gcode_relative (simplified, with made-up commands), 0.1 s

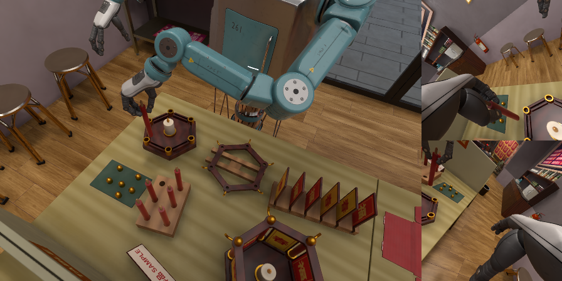R 400 -380 1035, 0 0 -100, 100 0 0, 96, tips 15 -12 123, 24 105 124, 6 106 125. L 529 -64 1021, 0 0 -100, -82 57 0, 10, tips 15 -32 124, 24 -58 125, 6 -58 125. Base. Camera 762 377 1500, -47 -38 -80, -66 75 3

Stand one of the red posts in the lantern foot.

T2 G91 G1 X-19.0 Y-12.8 Z2.3 A0.0 B-0.1 C-0.4 S6.4
